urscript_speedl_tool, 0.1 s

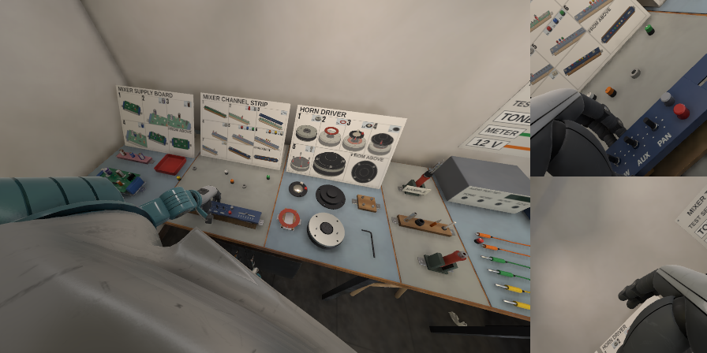R 478 192 83, -82 -10 57, 57 -2 82, 96, tips 15 -12 123, 21 106 124, 4 106 125. L -202 601 353, -4 100 3, -26 2 -97, 42, tips 15 -17 124, 24 -74 126, 6 -74 125. Base. Head 35 50. Camera 640, 0 77 64, 100 0 0

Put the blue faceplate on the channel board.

speedl(in_tool([0.000, 0.000, 0.000, 0.00, 0.00, 0.00]), a=5) # right
rq_move(0) # right
set_thumb([0.000, 0.000, 0.000]) # right
set_index([0.000, 0.000, 0.000]) # right
set_middle([0.000, 0.000, 0.000]) # right
speedl(in_tool([-0.001, 0.001, -0.024, 0.00, 0.00, 0.00]), a=5) # left
rq_move(141) # left
set_thumb([0.000, 0.000, 0.000]) # left
set_index([0.000, 0.000, 0.000]) # left
set_middle([0.000, 0.000, 0.000]) # left
set_base([0.000, 0.000, 0.00])
set_head([0.00, 0.00])
